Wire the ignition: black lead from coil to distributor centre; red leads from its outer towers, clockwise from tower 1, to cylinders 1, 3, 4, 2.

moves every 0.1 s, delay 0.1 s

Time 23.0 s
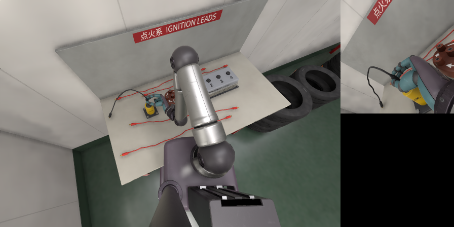C565 R465674351401508509509500600010t515531624i524555626m506555625r490543556l478542551e512589341

hold
hold
hold
hold
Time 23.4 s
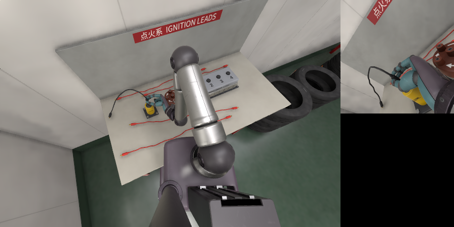C565 R465674351401508509509500600010t515531624i525555626m506555625r490543556l478542551e512589341

R502503497503500501500t501523491i496486494m499489494r500500501
R503506496506500502500t504540480i494477489m499481489r500499501l501499501
R503508495509500502500t508553463i492469482m498473481
R502509495511500500500t508553463i492468481m498472480
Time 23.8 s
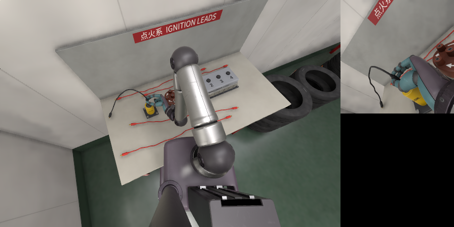C565 R465674351401506510510497599008t516532624i524556626m505555625r490543557l478541551e511592342

R501510495512500499500i491466480m498471480r500501499l500501500
R501511495512500498500l500501499e499525505
R501512496512500498500e503525506
R501512496510500498500t507551463i490466480m497472481e509523507
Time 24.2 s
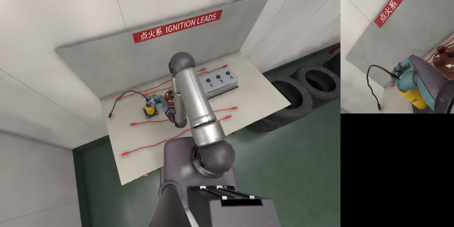C565 R465676350401505511510484598006t518535623i526557627m506555625r490543556l478542551e510599343

R501512497507500498500e510520506
R500512497504500498500e511518505
R500512498e512513505
R500509499499500498500e513508504
